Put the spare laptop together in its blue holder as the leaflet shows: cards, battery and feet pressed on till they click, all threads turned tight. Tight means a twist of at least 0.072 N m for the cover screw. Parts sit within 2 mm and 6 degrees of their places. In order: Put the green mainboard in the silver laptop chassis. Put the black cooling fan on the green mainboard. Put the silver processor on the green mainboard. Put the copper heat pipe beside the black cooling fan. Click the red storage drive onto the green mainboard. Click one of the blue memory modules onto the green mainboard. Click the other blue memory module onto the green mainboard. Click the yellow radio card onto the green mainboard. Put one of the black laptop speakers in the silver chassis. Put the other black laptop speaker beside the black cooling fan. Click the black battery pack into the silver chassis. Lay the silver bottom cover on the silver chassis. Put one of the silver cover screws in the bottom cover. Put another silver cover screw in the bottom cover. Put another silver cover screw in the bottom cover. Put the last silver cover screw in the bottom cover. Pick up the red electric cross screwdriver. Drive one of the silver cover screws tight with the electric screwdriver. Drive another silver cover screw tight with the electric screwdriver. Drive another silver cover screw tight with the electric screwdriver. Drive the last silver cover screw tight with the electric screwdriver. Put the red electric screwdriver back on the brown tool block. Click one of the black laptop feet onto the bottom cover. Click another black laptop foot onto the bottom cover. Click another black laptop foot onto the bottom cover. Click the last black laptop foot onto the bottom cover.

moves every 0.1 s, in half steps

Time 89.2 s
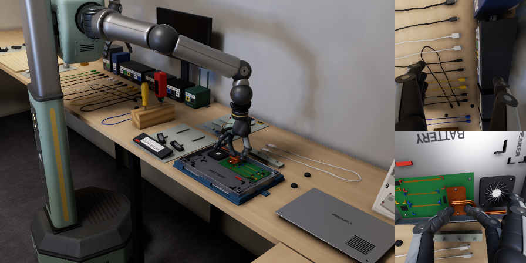C525 R541675584501600499433501574017t500479645i523593637m500515647r477592638e473572589 L391640813499600500587500550126t500576645i523426647m500426647r477426647e321556829

Rt500499500i500510492m500506500r500507494
R498498501m500504500
R498496501r500505496
R498490501i500501499
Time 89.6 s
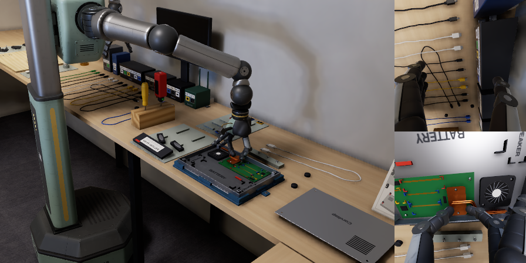C525 R541675584501600499433501574022t500479645i523602629m500519646r477594636e473572589 L390640813499600500587500550126t500576645i523426647m500426647r477426647e321556829

R497482500
R497476500r500504497
R497472502r500504497
R497466502r500504497
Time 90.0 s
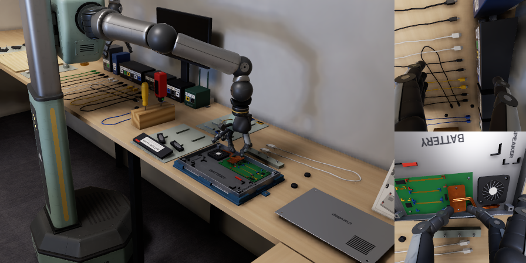C525 R541671584501600499433501574023t500479645i523603629m500520646r477598633e472571588 L390640813499600500587500550126t500576645i523426647m500426647r477426647e321556829

R497472500r500504496
R497486500
hold
hold
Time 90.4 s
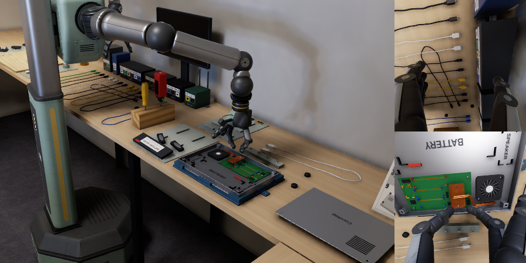C525 R541667584501600499433501574023t500479645i523603629m500520646r477602629e471570587 L391640813499600500587500550126t500576645i523426647m500426647r477426647e321556829

hold
hold
R501494522500498500500t500496500m500504500
R503490548t500493500m500507500
R505486576500496500500t500490500m500510500
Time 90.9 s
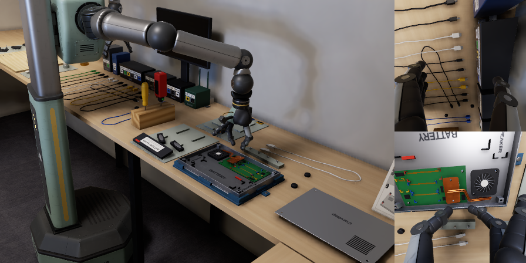C525 R542666590500600499432501573031t500475645i523603629m500524646r477602629e472569588 L391640813499600500587500550126t500576645i523426647m500426647r477426647e321556829

R506486595500496500500t500488500m500511500
R509490606500496500500t500488500m500512500
R509496606500496500500t500487500m500512500
R507498607500496500500t500490500m500510500
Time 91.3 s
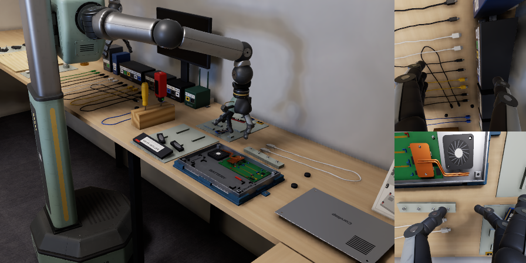C525 R544665613500600499429501571057t500462645i523603629m500537646r477602629e476568593 L390640813499600500587500550126t500576645i523426647m500426647r477426647e321556829

R506498602500496500500m500506500
R508496604502496499500e531492552
R509496606502496499500e533494558
R509496606500494500500e535498567
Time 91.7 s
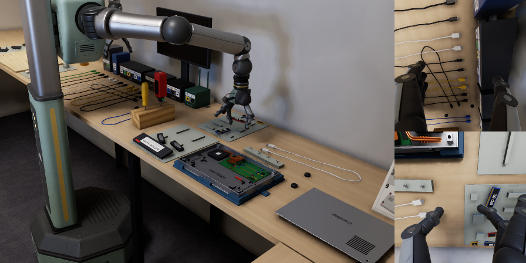C525 R546665636501600499427501569066t500458645i523603629m500541646r477602629e483567604 L390640813499600500587500550126t500576645i523426647m500426647r477426647e321556829

R508498604e534498569
R508498604503496500500
R508498604503496500500
R506500602500496500500
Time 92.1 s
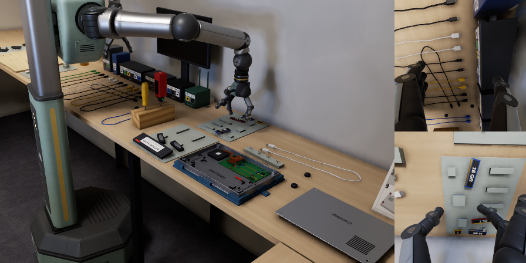C525 R548665659500600500425500566066t500457645i523603629m500541646r477602629e489567619 L390640813499600500587500550126t500576645i523426647m500426647r477426647e321557829

R508502604500496500500
R508510604502494499500
R509516596
R505518576500496500500
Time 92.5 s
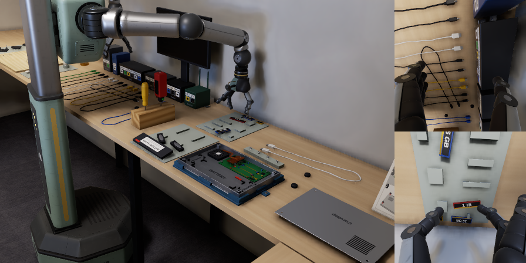C525 R550668681500600500423500564066t500457645i523603629m500541646r477602629e493570638 L390640813499600500587500550126t500576645i523426647m500426647r477426647e321557829

R503514555
R500508527
hold
R499498498
